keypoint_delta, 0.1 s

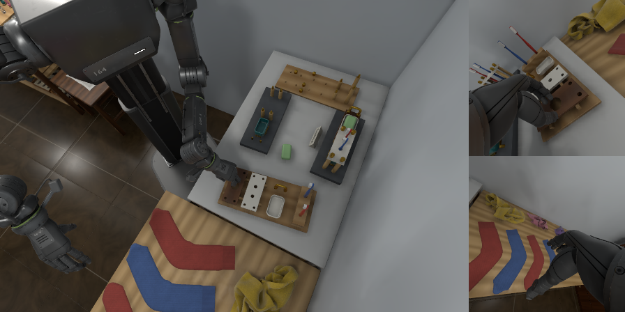R -430 642 56, 0 100 0, 54 0 -84, 81, tips 13 -10 103, 18 89 104, 3 90 105, -11 90 102, -24 88 86. L -92 906 294, 1 100 0, -94 1 33, 23, tips 13 -22 104, 20 -57 105, 5 -57 105, -8 -34 56, -18 -33 50. Base. Camera 978, -7 92 40, 100 8 0

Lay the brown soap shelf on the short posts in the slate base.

R500500500 L501504501494501500503501497t500501500i500500500m500500500r500500500l501500500 B500500500
